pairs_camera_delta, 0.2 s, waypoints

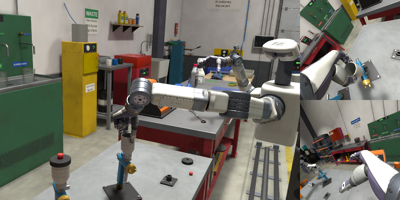R 339 -188 1633, -48 58 -66, -87 -43 26, 96, tips 15 -12 123, 21 106 124, 4 106 125, -13 107 122, -28 104 102. L -82 137 1065, -6 97 24, 52 23 -82, 45, tips 16 -17 124, 24 -77 125, 5 -77 125, -10 -42 56, -22 -42 50. Base. Camera 654, 5 -97 -24

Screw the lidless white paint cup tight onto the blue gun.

R: position x=+0 y=+0 z=+0 | L: position x=+0 y=+0 z=+1 rotation rx=-0.2 ry=+4.3 rz=+1.0 grip=+4 thumb thumb_x=-1 thumb_y=+3 thumb_z=+0 index index_x=+0 index_y=-3 index_z=+0 middle middle_x=+0 middle_y=-3 middle_z=+0 ring ring_x=+0 ring_y=+0 ring_z=+0 little little_x=+0 little_y=+0 little_z=+1 | base forward=+0 left=+0 turn_left=+0.0
